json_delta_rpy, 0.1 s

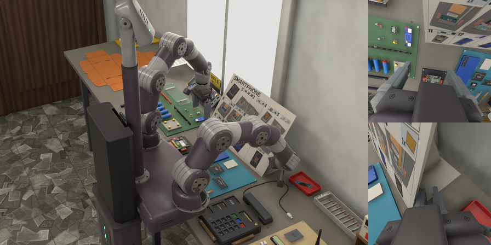R 558 -36 37, 30 66 -69, 91 -42 0, 19. L 407 348 134, 0 0 -100, 0 -100 0, 94. Base. Camera -520 -1237 1354, 38 72 -58, 89 -47 0

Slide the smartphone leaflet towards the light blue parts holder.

{"right": {"position": {"x": -0.9, "y": 0.2, "z": 0.1}}}
